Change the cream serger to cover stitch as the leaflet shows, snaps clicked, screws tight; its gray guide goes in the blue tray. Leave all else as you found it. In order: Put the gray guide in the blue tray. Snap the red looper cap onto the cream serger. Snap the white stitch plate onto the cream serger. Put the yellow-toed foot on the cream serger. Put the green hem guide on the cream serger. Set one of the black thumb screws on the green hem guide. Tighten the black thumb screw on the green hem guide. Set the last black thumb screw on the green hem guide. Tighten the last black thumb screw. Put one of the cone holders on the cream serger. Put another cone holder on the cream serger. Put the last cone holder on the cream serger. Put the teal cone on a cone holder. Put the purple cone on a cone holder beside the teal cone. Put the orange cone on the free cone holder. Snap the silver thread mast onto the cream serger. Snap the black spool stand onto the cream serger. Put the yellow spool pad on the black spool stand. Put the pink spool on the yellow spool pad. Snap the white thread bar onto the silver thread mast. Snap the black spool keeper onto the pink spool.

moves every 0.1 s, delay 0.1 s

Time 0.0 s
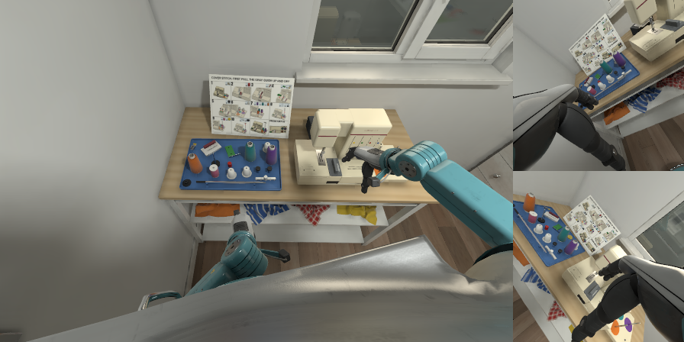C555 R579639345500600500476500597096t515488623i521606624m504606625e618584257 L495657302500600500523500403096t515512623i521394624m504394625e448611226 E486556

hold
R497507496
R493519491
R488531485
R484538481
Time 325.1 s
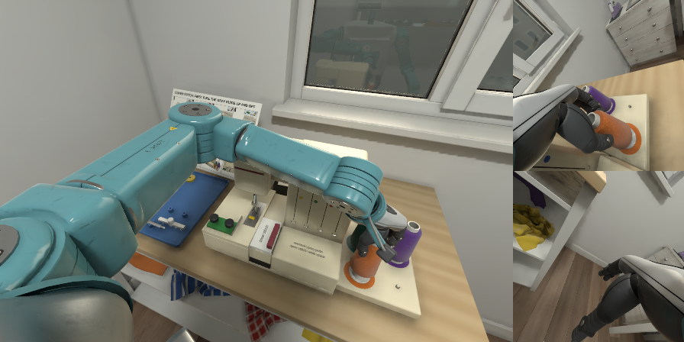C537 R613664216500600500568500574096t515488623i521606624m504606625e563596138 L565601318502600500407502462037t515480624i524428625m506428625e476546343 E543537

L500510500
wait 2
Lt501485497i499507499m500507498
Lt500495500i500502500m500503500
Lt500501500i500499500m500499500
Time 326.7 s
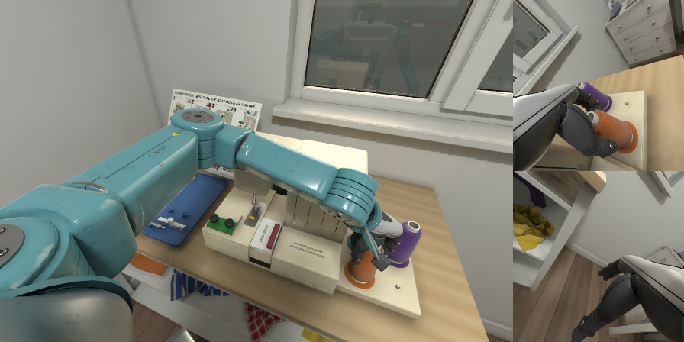C537 R613664216500600500568500574096t515488623i521606624m504606625e563596138 L565604318502600500407502462059t515490624i524416625m506416625e476548343 E543537

L500487500
L500474500t500496500i500503500m500503500e500483501
L497464498t500490500i500508500m500509500e498477501
L494459495501501500500t500487500i500512500m500512500e496476501
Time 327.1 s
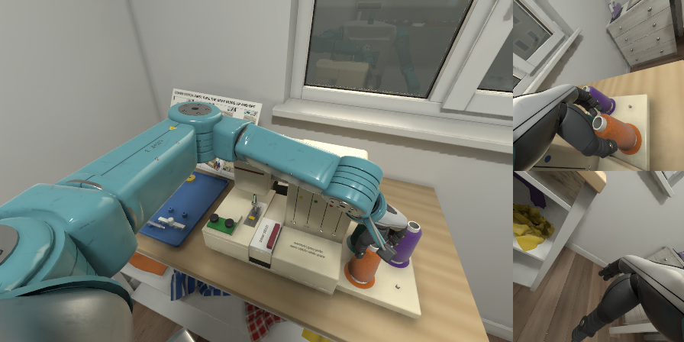C537 R613664216500600500568500574096t515488623i521606624m504606625e563596138 L564594318502600500407502462053t515487624i524419625m506419626e475542343 E543537

L488455492503501501500t500488500i500512500m500512500e494475501
L483452489504501501500t500490500i500511500m500510500e492472500
L480450487504502501500t500498500i500502500m500502500e491469498
L479450486504502501500t500502500i500502500m500502500
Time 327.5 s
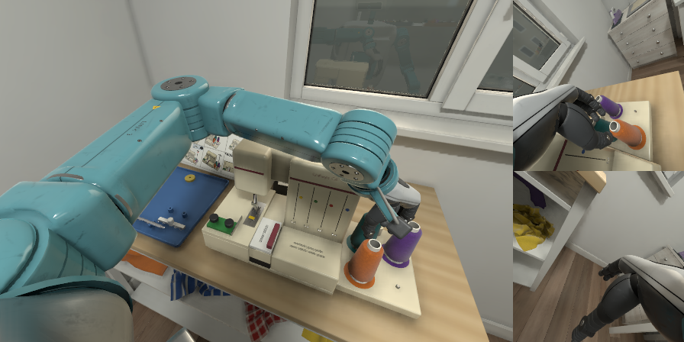C537 R613664216500600500568500574096t515488623i521606624m504606625e563596138 L559577315502600505407504464029t515475624i524431626m506431626e473533343 E543537

L477451488504502502500t500498500i500502500m500502500
L474453491504502502500i499504499m500503499
L467458497502503500500t500499500i500502500m500502500
L459465504501503499500t500499500i500501500
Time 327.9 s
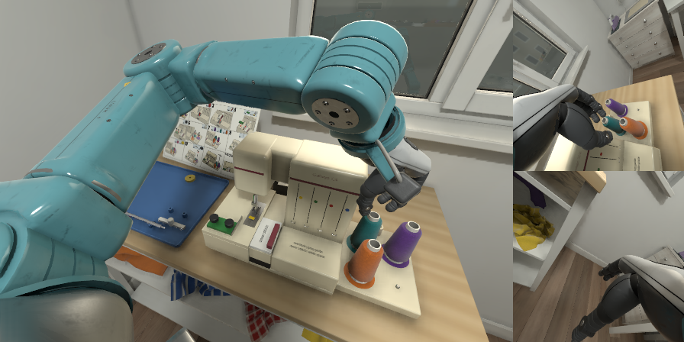C537 R613664216500600500568500574096t515488623i521606624m504606625e563596138 L546555311501599511405505468025t515474624i524434625m506433625e464520342 E543537

L453476512500503499500t500496499i500502500m500503499
L451486518498503499500t500499500i500501500m500501500e438508497
L451495523497503499500t500499500i500499500
L451502527496503498500i500499500
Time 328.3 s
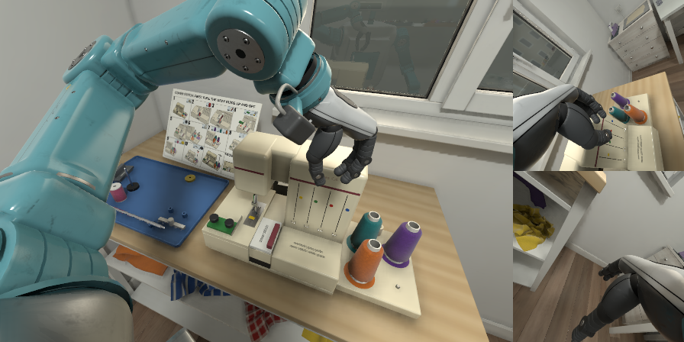C537 R613664216500600500568500574096t515488623i521606624m504606625e563595138 L528547316504599510404507471022t515472624i524435625m506435625e446521341 E543537

L452508529495503498500i500499500m500499500
L453511529495503498500
L454514529495502498500
L455516530495502499500
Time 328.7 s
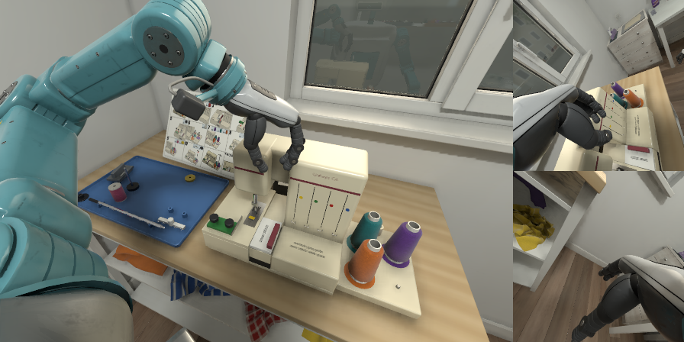C537 R613664216500600500568500574096t515488623i521606624m504606625e563595137 L508551328508600503403508475024t515473624i524434625m506434625e418532333 E543537

L455518529496500499500
L456519527497499499500
L455521525497497499500e471513465
L455522524497496500500e476513467
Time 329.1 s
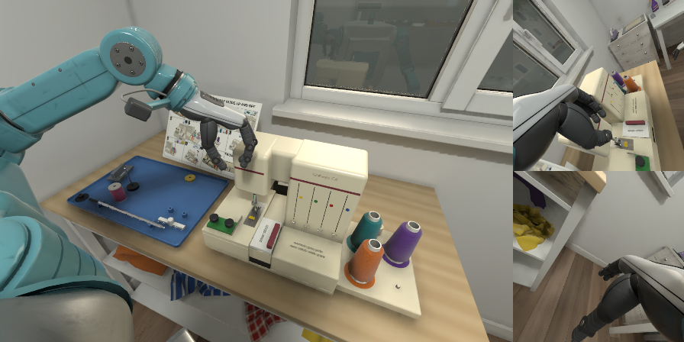C537 R613664216500600500568500574096t515488623i521606624m504606625e563595138 L487560341511599496404509474024t515473624i524434625m506434625e396541314 E543537

L455523523498494500500e480512468
L455524522499493501500
L455525520499491501500
L455526518499490501500
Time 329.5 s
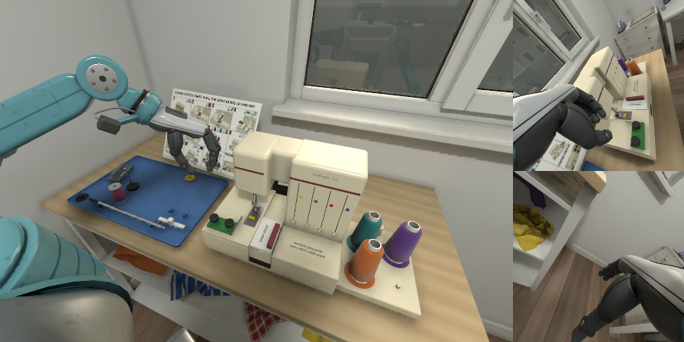C537 R613664216500600500568500574096t515488623i521606624m504606625e563595138 L467570350511599494407509464024t515473624i524434625m506434625e389545300 E543537

L455526517500489501500
L455527516500488502500e492507475
L455528516500487502500
L455528515501486502500
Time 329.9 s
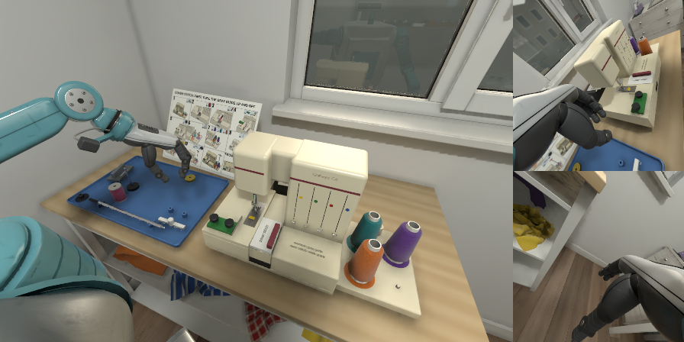C537 R613664216500600500568500574096t515488623i521606624m504606625e563595138 L448582357511599496415507448024t515473624i524434625m506434625e385548289 E543537

L455529513501485503500
L455529513500485503500
L456530512500484503500e498507485
L456530512501483503500
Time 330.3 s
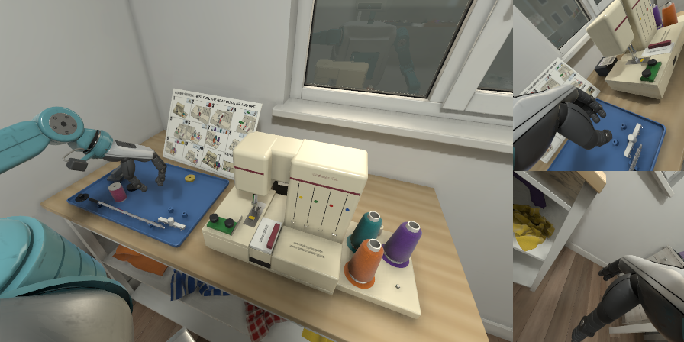C537 R613664216500600500568500574096t515488623i521606624m504606625e563595138 L429595363508600498428504430024t515473624i524434625m506434625e383550281 E543537

L456530511501483503500
L457531510500482504500
L458531509500482504500
L460529508500483504500
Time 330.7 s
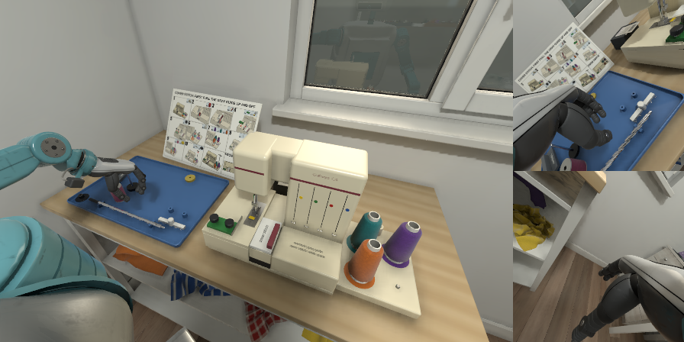C537 R613664216500600500568500574096t515488623i521606624m504606625e563596138 L412606367504600500446502416024t515473624i524434625m506434625e383551278 E543537

L468523507500486504500
L477516505500490503500
L488508503
L496503501501498501500
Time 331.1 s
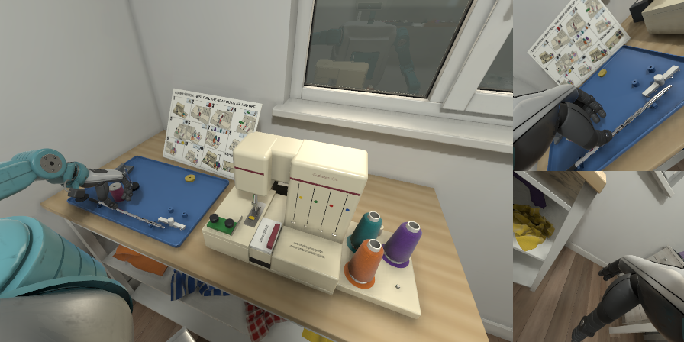C537 R613664216500600500568500574096t515488623i521606624m504606625e563595138 L400615369500600500462500408024t515473624i524434625m506434625e383551278 E543537

hold
L501500499500500500500
hold
hold
L499509502e501506502
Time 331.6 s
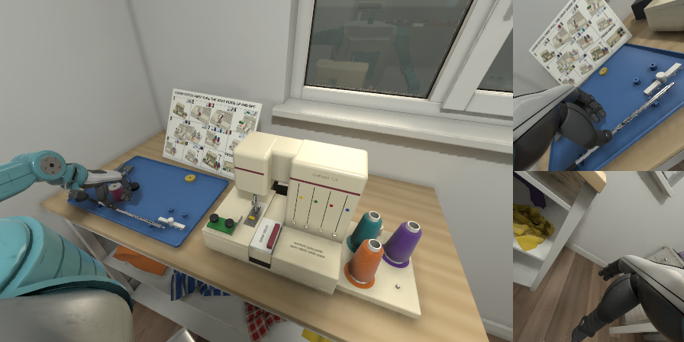C537 R613664216500600500568500574096t515488623i521606624m504606625e563596138 L400615369500600500463500407024t515473624i524434625m506434625e383551278 E543537

L498519503e502511505
L498522503
L499520501500501500500
L500517500
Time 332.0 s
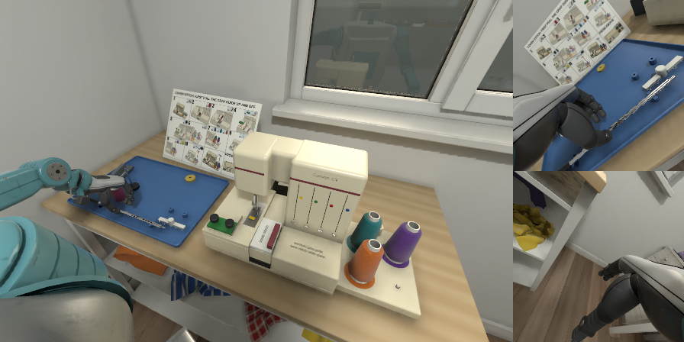C537 R613664216500600500568500574096t515488623i521606624m504606625e563596138 L399623370500600500462500407024t515473624i524434625m506434625e384556280 E543537

L500515500500500500500
L500509500
hold
L500501500
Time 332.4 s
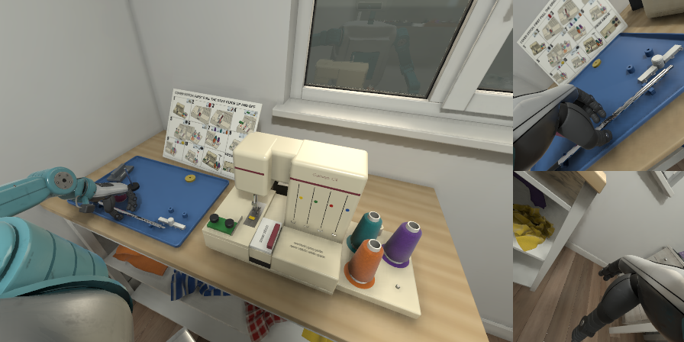C537 R613664216500600500568500574096t515488623i521606624m504606625e563596138 L399628370500600500462500408024t515473624i524434625m506434625e385557281 E543537

Lt500498500i500503500m500503500
Lt500496500i500505500m500505500
Lt500496500
Lt500496500i500505500m500505500
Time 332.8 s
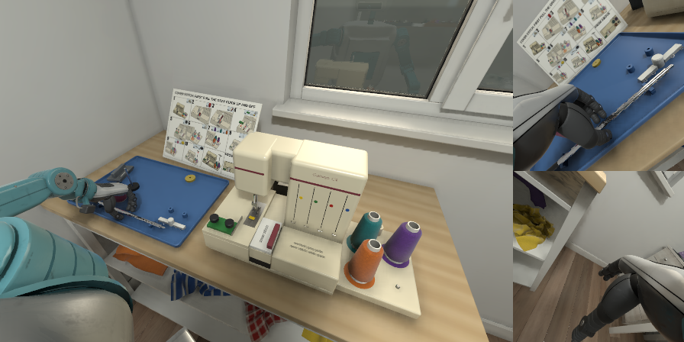C537 R613664216500600500568500574096t515488623i521606624m504606625e563596138 L399628370500600500462500408020t515471624i524436625m506436625e385557281 E543537

Lt500496500i500505500m500505500
Li500505500m500505500
Lt500496500i500505500m500505500
Lt500496500i500506500m500505500
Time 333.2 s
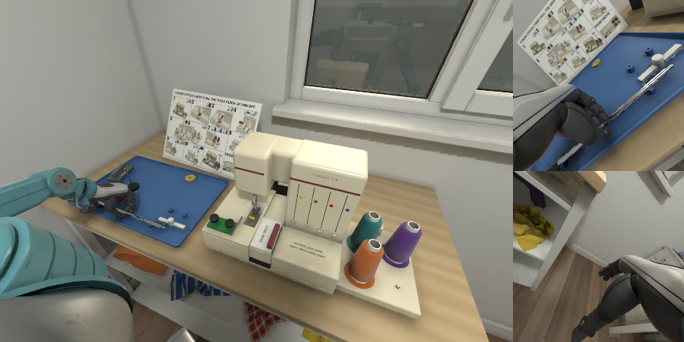C537 R613664216500600500568500574096t515488623i521606624m504606625e563596138 L399628370500600500462500408010t516466624i524442626m506442625e385557281 E543537

Li500500499m501500500
Lt500498499i499502499m500502499
Lt500494498i499504498m500503498
Lt501490497i498507498m499506497
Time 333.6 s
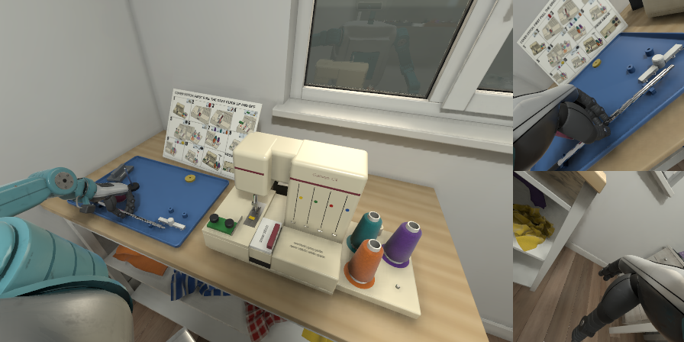C537 R613664216500600500568500574096t515488623i521606624m504606625e563596138 L399628370500600500462500408007t516465624i524443626m507443626e385557281 E543537

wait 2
Li499506498m500506498
L499497500
L500486500
L501472500499500499500
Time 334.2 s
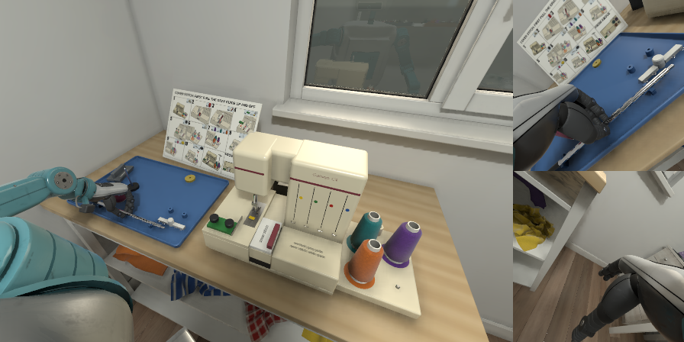C537 R613664216500600500568500574096t515488623i521606624m504606625e563596138 L399626370500600500462500408005t516464624i524444625m506444626e384556281 E543537

L503458501498499497500
L504449502496498495500e498487500
L505445502495497493500
L505444502495497493500
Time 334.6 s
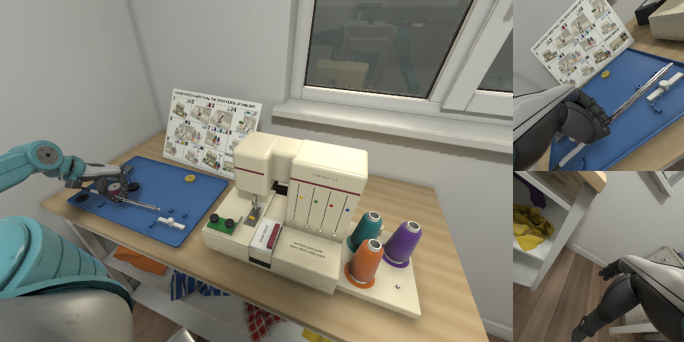C537 R613664216500600500568500574096t515488623i521606624m504606625e563595138 L401605371507600495464498407005t516465624i524444625m506444626e383550280 E543537

L507444501495497493500
L510445500495497492500
L516447499495497491500
L523450496495497491500
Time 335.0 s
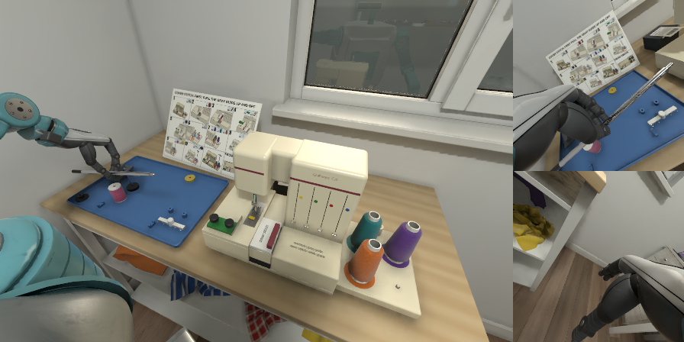C537 R613664216500600500568500574096t515488623i521606624m504606625e563595138 L405582370519598489468495405005t516465624i524444625m506444626e383543283 E543537

L530455494495497490500
L534458492496497489500e501496506
L537461491496497489500
L540464490496497489500
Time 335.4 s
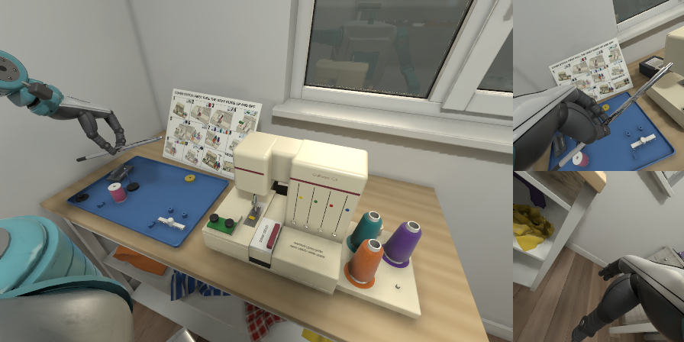C537 R613664216500600500568500574096t515488623i521606624m504606625e563596138 L418565367531594484471494404005t516465624i524444625m506444626e384541285 E543537

L542467489496497489500
L543468489497497489500
L544469489497497488500
L546471488497497488500
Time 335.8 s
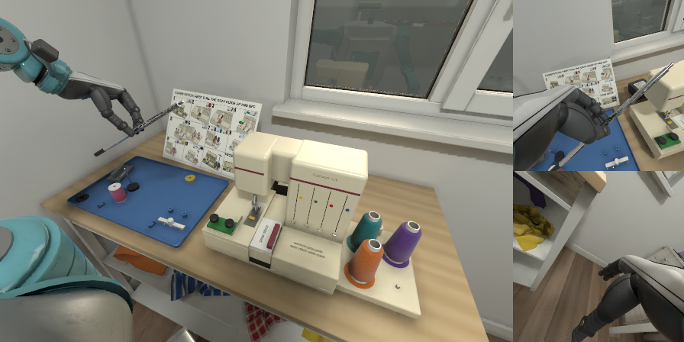C537 R613664216500600500568500574096t515488623i521606624m504606625e563596138 L439549362549585481475493403005t516465624i524444625m506444626e384538287 E543537

L546473487497496489500
L546474487498496488500
L547475487498497488500e504500513
L547476487498497488500
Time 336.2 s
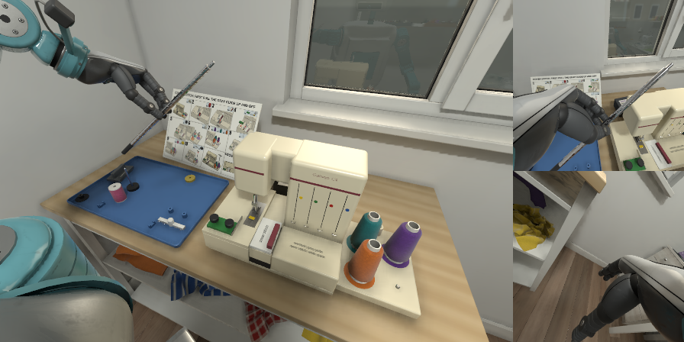C537 R613664216500600500568500574096t515488623i521606624m504606625e563596138 L457539357561577482479493402005t516465624i524444625m506444626e385537290 E543537

L548476487498497489500
L548476486498497489500
L549477487498497488500
L549478487498497488500
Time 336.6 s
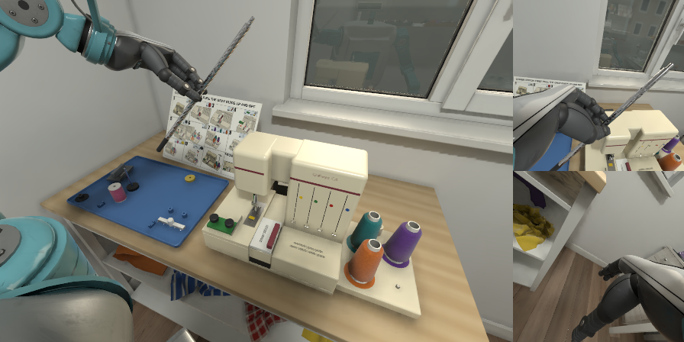C537 R613664216500600500568500574096t515488623i521606624m504606625e563595138 L478528351573566483482494402005t516465624i524444625m506444626e388535297 E543537

L549478486498497488500t501490496i499505498e517500533
L548477486499497488500
L549477487499497488500
L549479487498497489500
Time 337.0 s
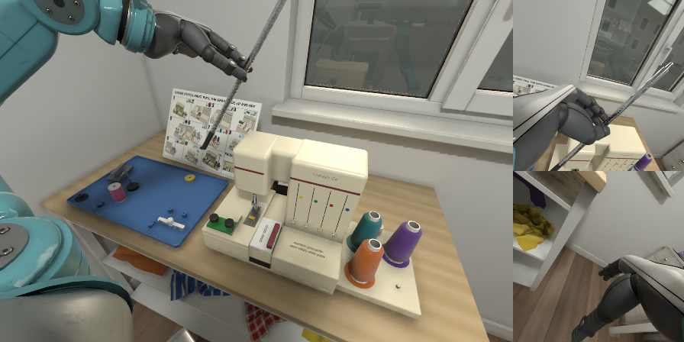C537 R613664216500600500568500574096t515488623i521606624m504606625e563595138 L502517345585551485486495401005t516465624i524444625m506444626e399535317 E543537

L550480487498496488500
L551481487499495488500e559506548
L552483487500495488500e564502540
L553484487500495488500e566498532
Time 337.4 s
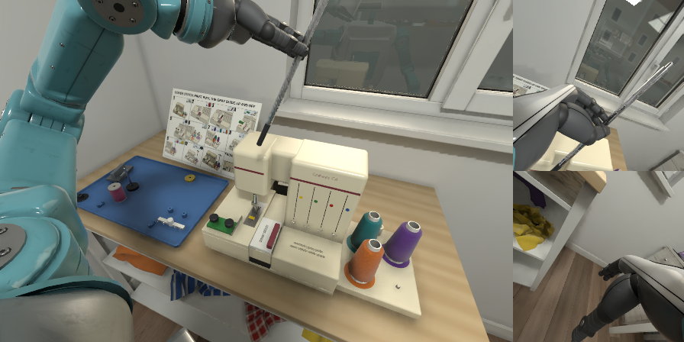C537 R613664216500600500568500574096t515488623i521606624m504606625e563595137 L521509340592537489491495401005t516465624i524444625m506444626e417537333 E543537

L554487488500494488500e567495524
L554490489500492488500e569495517
L555495491500491488500
L556501492501490488500
